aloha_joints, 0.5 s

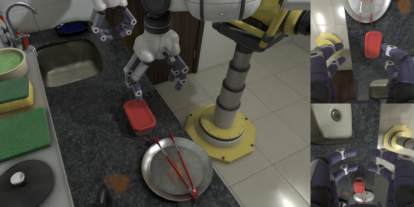R joints 118 40 -101 94 -69 95 68, 700 -300 1042, 0 0 -100, -97 25 0, 32, tips 30 -29 210, 29 28 210, -29 28 210, -29 -29 211. L joints 126 15 -118 77 -55 82 37, 768 107 1042, 4 1 -100, 97 -26 3, 135, tips 29 81 234, 29 -80 234, -29 -80 235, -29 81 234. Torso joints 520. Camera 1198 647 1663, -43 -54 -72, -78 62 0
[2.192, 0.254, -2.062, 1.344, -0.952, 1.433, 0.642, 0.67, 0.029, 0.081, 0.234, 0.029, -0.080, 0.234, -0.029, -0.080, 0.235, -0.029, 0.081, 0.234, 2.054, 0.695, -1.767, 1.642, -1.198, 1.661, 1.181, 0.16, 0.030, -0.029, 0.210, 0.029, 0.028, 0.210, -0.029, 0.028, 0.210, -0.029, -0.029, 0.211, 0.520]

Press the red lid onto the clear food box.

[2.219, 0.291, -2.052, 1.397, -0.936, 1.458, 0.657, 0.67, 0.029, 0.081, 0.234, 0.029, -0.081, 0.234, -0.029, -0.081, 0.234, -0.029, 0.081, 0.234, 2.054, 0.693, -1.768, 1.641, -1.198, 1.662, 1.182, 0.16, 0.030, -0.029, 0.211, 0.029, 0.029, 0.210, -0.029, 0.029, 0.210, -0.029, -0.029, 0.211, 0.520]
